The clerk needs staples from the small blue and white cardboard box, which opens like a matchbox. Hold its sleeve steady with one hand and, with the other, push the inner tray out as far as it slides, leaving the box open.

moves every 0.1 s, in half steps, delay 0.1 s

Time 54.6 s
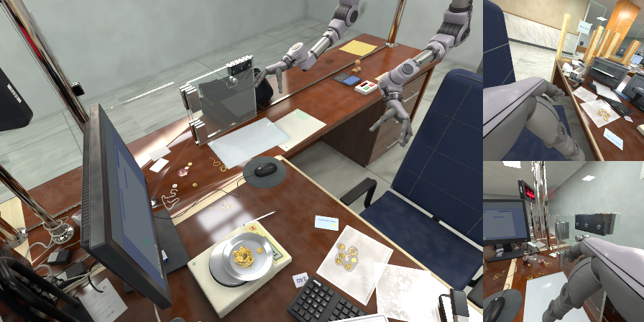C545 R519678549472573437404473511096t515488623i526605624m505606625r484606622l460602603e619630622 L624684459443563448434503575096t515512623i526395624m505394625r484394622l460398603e702628543

hold
Rm500498500
Rm500481499r501490501l500498501
Rm500456485r504458494l505476507
Rm500446462r505437467l511447495
Ri500499500m500461457r503451447l512441467
Rm500484471r501480455l507464454
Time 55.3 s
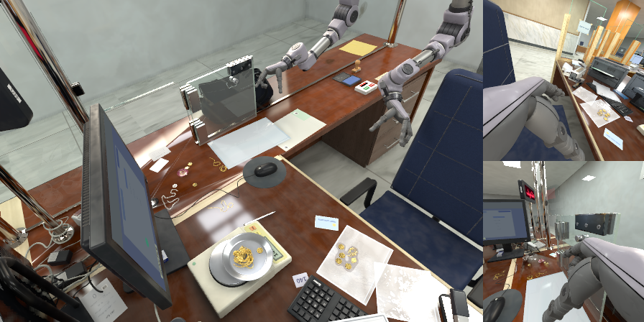C545 R519678549472573437404473511076t515488623i526605624m505551598r489548601l470558605e619630622 L624684459443563448434503575096t515512623i526395624m505394625r484394622l460398603e702628543

Rl501492467
Ri500501500m500499494r500501493l499502486
Rm500500495l500501494
Rr500500499 Lm500502500
Lm500519499r501511501l500502501
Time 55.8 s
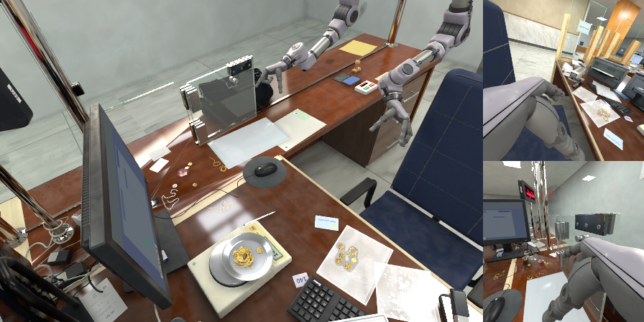C545 R519678549472573437404473511072t515488623i526605624m505543575r489540566l473538560e619630622 L624684459443563448434503575096t515512623i526395624m505394625r484394622l460398603e702628543

Lm500544485r504542494l505524507
Lm500554462r505562467l511553495
Li500501500m500539457r503548448l512559467
Lm500516471r501520459l507536454
Lr500503481l501508467
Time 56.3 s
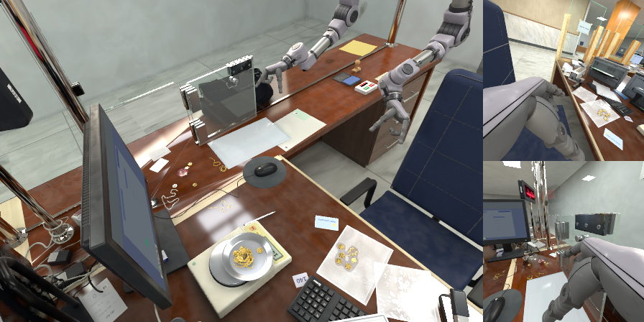C545 R519678549472573437404473511072t515488623i526605625m505544574r489540566l473537560e619630622 L624684459443563448434503575072t515512623i526396625m505455584r489460579l473461585e702628543

Li500499500m500501494r500501493l499498486
Lm500500495r500500495l500499494
R500494500e500494500 L500494500
R500480500e500480500 L500480500e500480500
R500464500e501464499 L500464500e500464500
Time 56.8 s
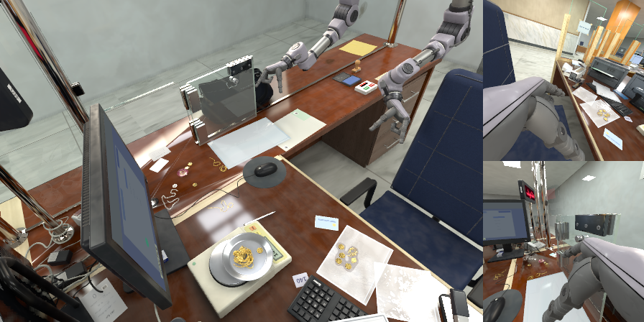C545 R519677549472573437404473511072t515488623i526605625m505544574r489540566l473537560e619629622 L624683459443563448434503575072t515512623i526395625m505457574r489460566l473462560e702628543

R500452500e504456496 L500454500e501456501
R500448500e508454494 L500450500e503454500
R500452500e504456496 L500452500e503456500
R500462500e496458504 L500462500e499458499
R500478500e491470508 L500480500e496470499
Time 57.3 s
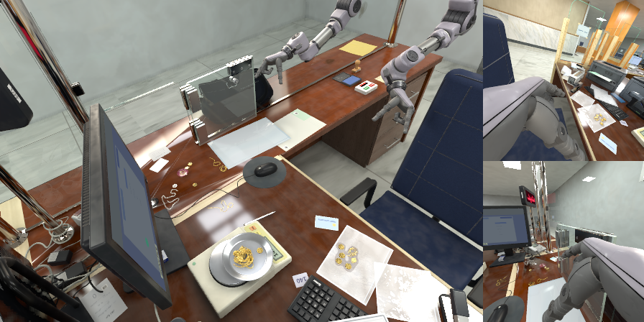C545 R519665549472572437404473511072t515488623i526605625m505544574r489540566l473537560e620619621 L624671459443563448434502575072t515512623i526395625m505457574r489460566l473463560e702617543

hold
hold
hold
hold
hold
B504501500
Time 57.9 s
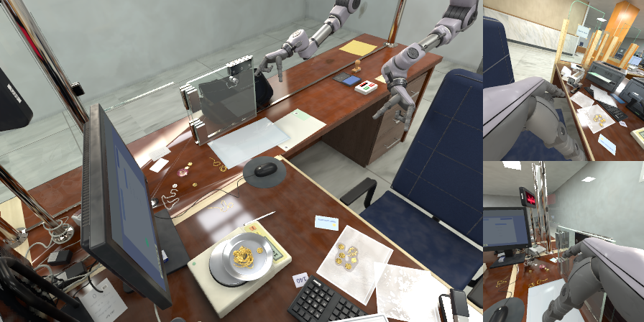C545 R519664549472573437404473511072t515488623i526605625m505544574r489540566l473537560e619615622 L624669459443563448434503575072t515512623i526395625m505457574r489460566l473463560e702614543

B512503499
B523506498
B533509497
B544512496
B552515495
